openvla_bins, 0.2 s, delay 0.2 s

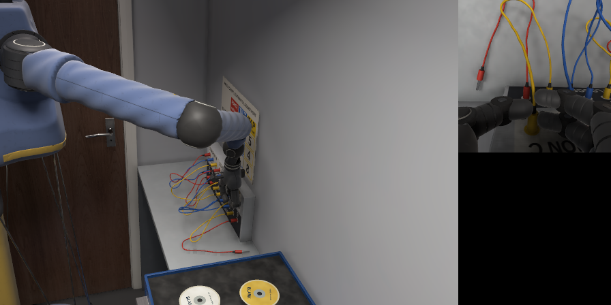R 3 193 1797, -5 79 60, -32 -59 74, 3, tips 0 -14 158, 15 9 160, -15 14 160. Base. Camera 1144, 6 -89 -45

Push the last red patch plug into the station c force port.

128 128 128 128 128 128 34 128 128 128 128 128 128 128 128 128 128 128 128
